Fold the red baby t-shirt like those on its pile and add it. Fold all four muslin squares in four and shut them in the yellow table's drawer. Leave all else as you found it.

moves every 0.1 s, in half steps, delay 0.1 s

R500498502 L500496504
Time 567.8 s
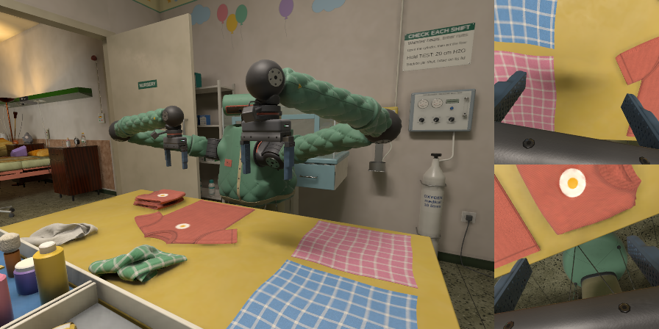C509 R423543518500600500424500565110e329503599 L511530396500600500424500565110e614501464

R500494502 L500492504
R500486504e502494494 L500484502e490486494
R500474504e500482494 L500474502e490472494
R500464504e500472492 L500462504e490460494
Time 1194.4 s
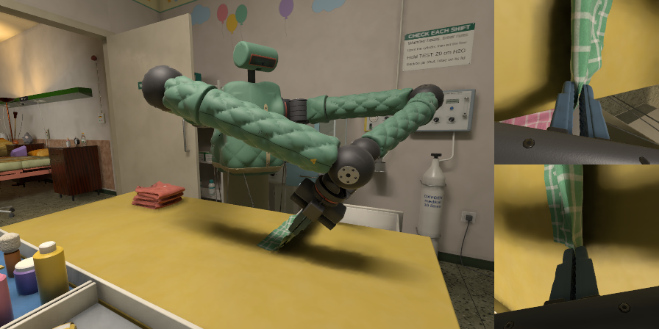C509 R528565395457579543575558469002e446473425 L554566441442579518435442549008e677476506

R524524488 L524526486e500528496
R522530488 L524530488500500500500e498528496
R522524486 L520522488
R520524490 L520524490
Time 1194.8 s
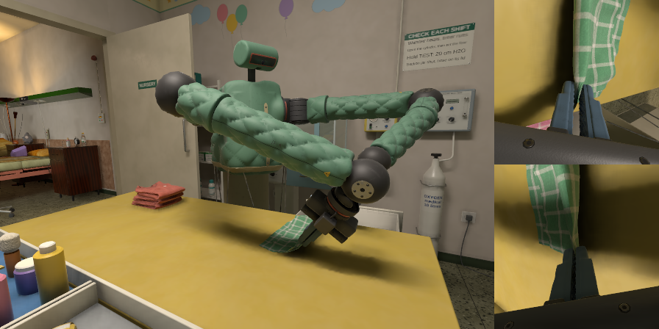C509 R533571392456578543574559469002e454477425 L560571437441579518436441549008e678480507

R518510488 L518510488
R514510492 L514510494
R508506496 L508506496
R504500500 L504500498
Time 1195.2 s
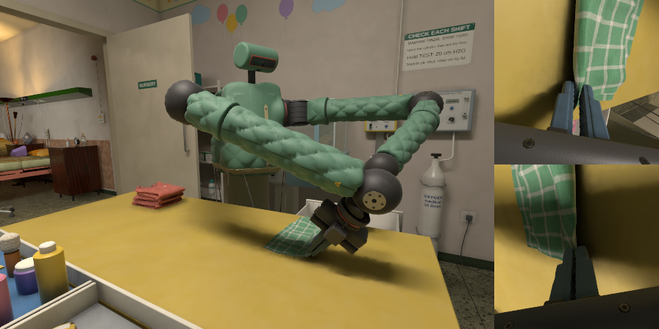C509 R537576389456578543574559469002e459482425 L564575435441579518436441550008e679483508

hold
hold
hold
R498496500502500500500
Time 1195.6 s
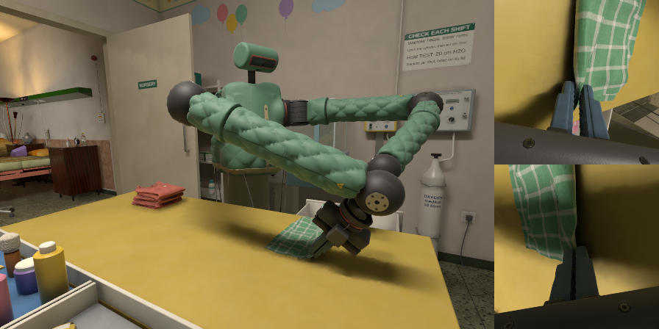C509 R538576389456579543574559469002e460483426 L565576435441579518436441549008e679483508

Re526512502
R498498502
hold
hold
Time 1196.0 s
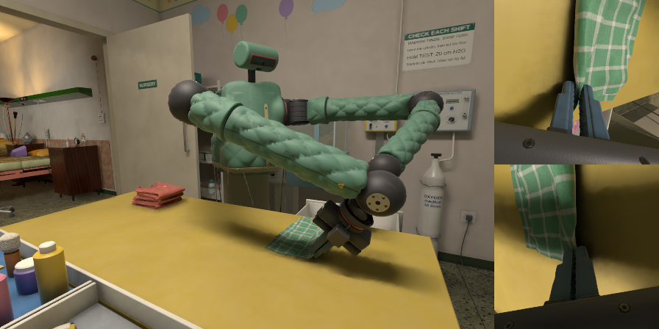C509 R538576389456578544574559469002e461482426 L565576435441579518436441549008e679482508

hold
R494492502500500500513 L496494502500500500510
R492488502498498500528 L492490502500500500522
R492486504 L492488502
R494488504 L492488502
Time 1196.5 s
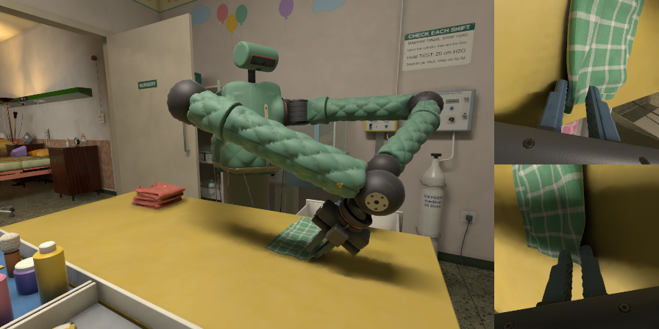C509 R537575389455578543574559469023e460481426 L564575435441579518436441549030e679482508

R496492504500500498500 L494492502
R498494502 L498492502
R506484496500500496500 L506482498498500498500
R514470492498502496500 L514470494498500494500
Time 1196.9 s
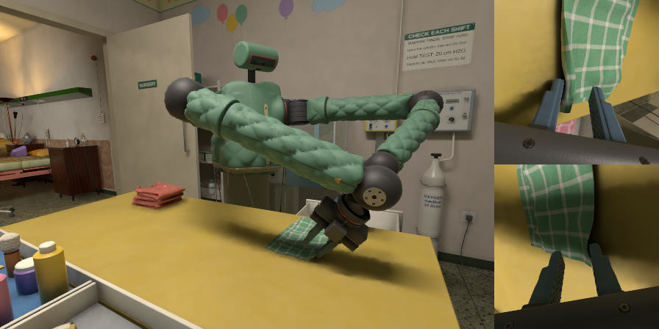C509 R537574389456579543575559469030e459480425 L563574435441579518436441549030e679482508

R518462490496502494503 L518462490498498492500
R516464492496500494500 L518466492496498494500
R508476494498500496500 L512476494e498490498
Re524506502 Le494498492
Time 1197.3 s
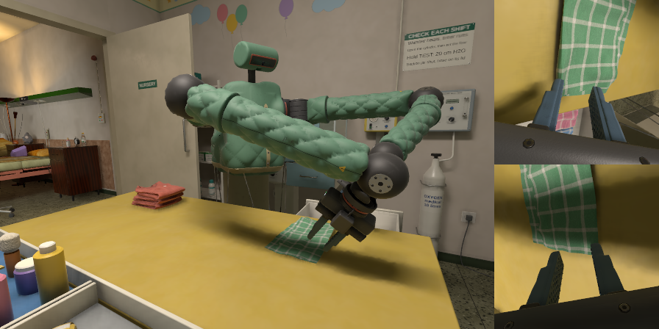C509 R540568387459581541577555468033e459478426 L567568433444581516434444550030e680478510

R498498502
hold
hold
hold
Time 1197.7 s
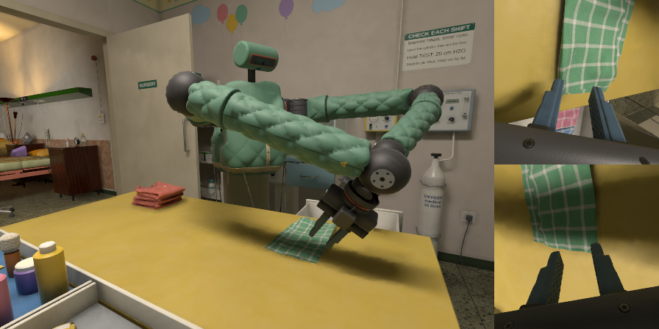C509 R541567387459582541577555468033e460476426 L568567432444581516434445550030e680476510

hold
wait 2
R494498500 L496496502
L494496502
hold
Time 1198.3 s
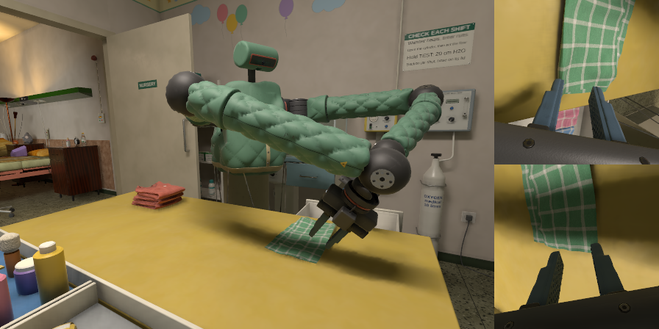C509 R541567387459582541577555468033e460476426 L568567432444581516434445550030e680476510

hold
hold
R492492508498506496500 L502494498498506496500
R488488512496514494500 L506490494496510494503
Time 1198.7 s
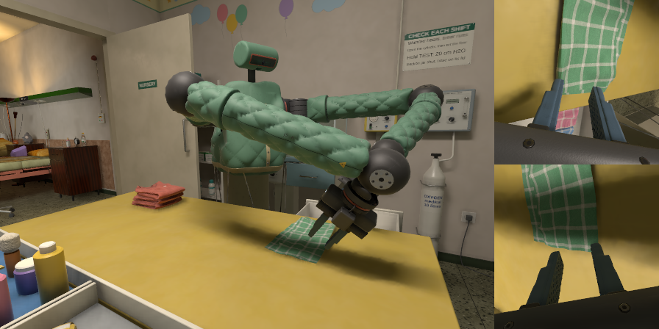C509 R540567387460582541577555467033e460476426 L567567432444582516434445551030e680476510

R480484516494522492500 L508484488494516490500
R478484522494528490500 L512482486492522490500
R476482526492532488500 L512482484490526488500
R478482528492532488503e438496503 L510484484490526490500
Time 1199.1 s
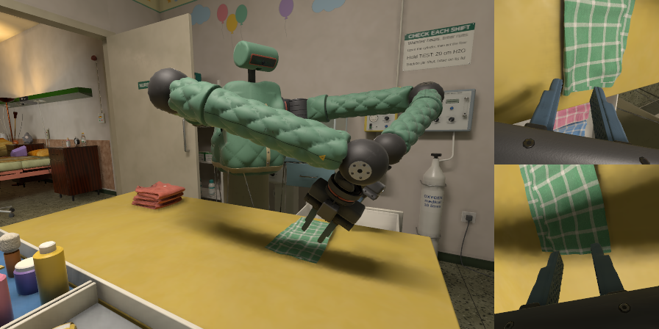C509 R537564390472586543574548452033e449474425 L570564429452586518438452562033e678474507

R480484528492530488500e442492505 L506484484490526490500
R480484526490530490500 L506486484490526490500
R482488526490532492500 L502488486490526490503e474492466
R482492528492532492500 L498492488490524492500e474492468
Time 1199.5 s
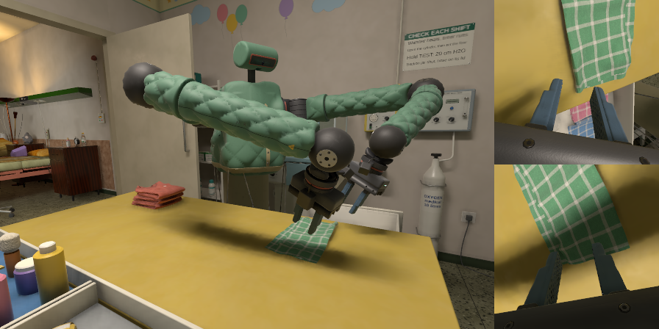C509 R533561396488590541564539434036e433470427 L572561426462590520448461576033e675471504

R482494528490532492500 L494494488490526492500
R482496528490532492500 L490496488488526494500
R484494530490530492500 L488496486488526494500
R484498534490532494503e458494510 L486498486488528494500
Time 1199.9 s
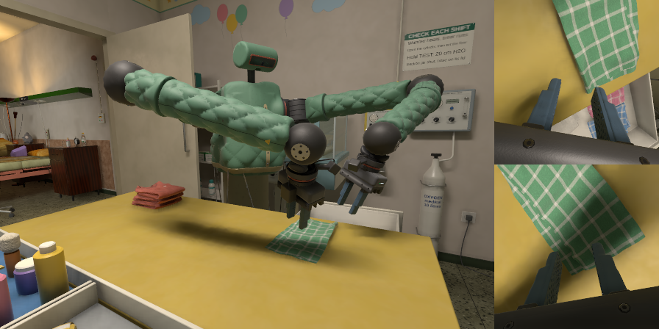C509 R530561401502593536548530418036e419468429 L571561423470593519462470587036e671468499

R484498536490532496500e464490510 L482496486490528494500
R484496536490532496500e462488512 L482496486490528496503
R486498536488532496500 L480498486488526496500
R490498534490532498500 L480498486488526498500
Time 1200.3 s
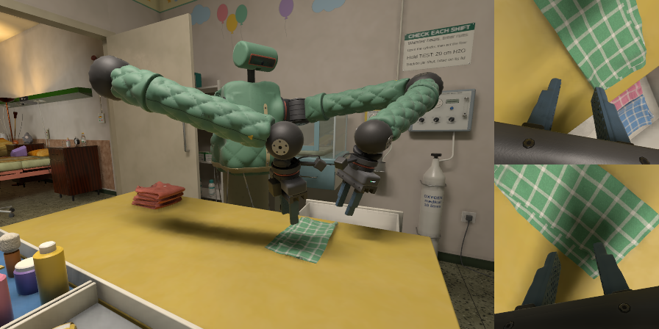C509 R527561408513596526529522407039e408464433 L567561420477596518479477595037e667467495

R492496534490532498500 L480496486490528498500
R494496532490532498500e486484508 L480498486490528498500e472506470
R496496530490532498500e494482506 L480498486490528498500e474504472
R498498528490532500500e500482504 L482498488490530500500e476508474
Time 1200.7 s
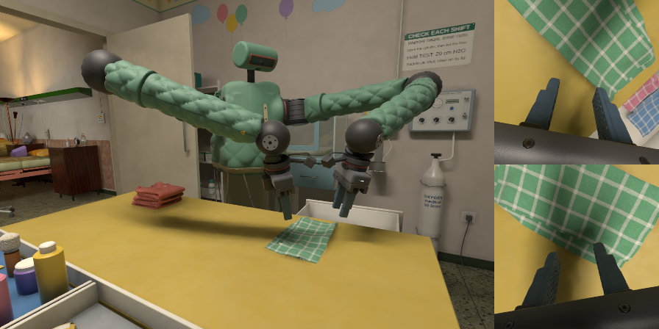C509 R526561415519597515506514401039e402459436 L563561416481597514499485599039e663467490

R500500526492532500500e510486500 L480500490490530500500
R502502524492532502500 L480502490490530500500
R502504522492532502500 L480504492492528502500
R504508524492532502500 L480508492492528502500
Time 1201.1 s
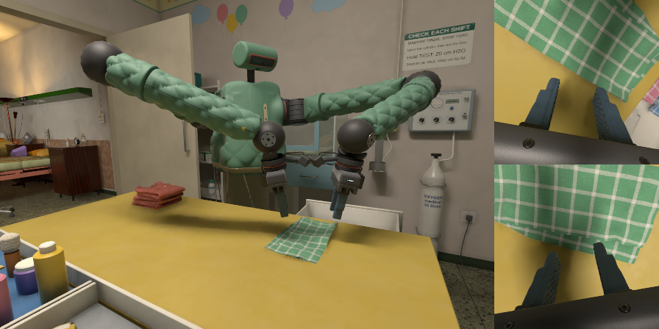C509 R526561420520598504483508402039e402453437 L559562414484598512520492598039e659467487

R504510522494534504500 L478510494492530500500
R504510522494532504500e536488492 L478512494492530500500
R506510518494530504500 L482510494494526502500
R504508516496524504500 L486508496494522502500e484514484
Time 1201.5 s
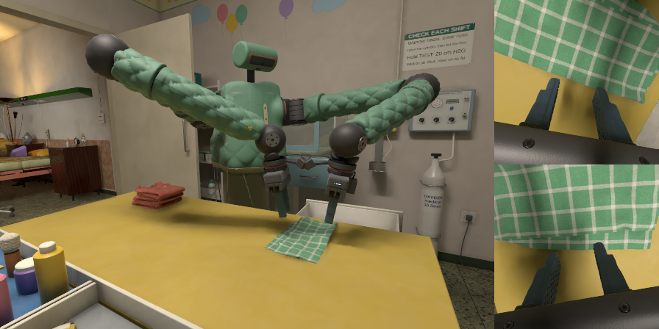C509 R527564424518598495460503408039e406449437 L555564412485598510541497591039e656470484

R504506512498518502500 L488506498496516500500
R502504508498512502500 L490502500498510500500
L494500502498506500500
hold
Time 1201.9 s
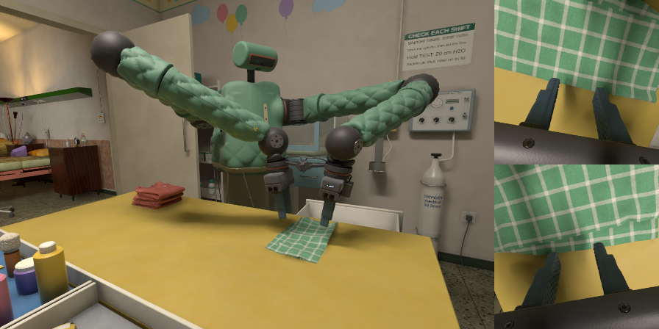C509 R528566426515598491449500414039e410448436 L552566411486599509550499587039e654471482

L500498502
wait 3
R500498504 L502498502
R502498504
hold
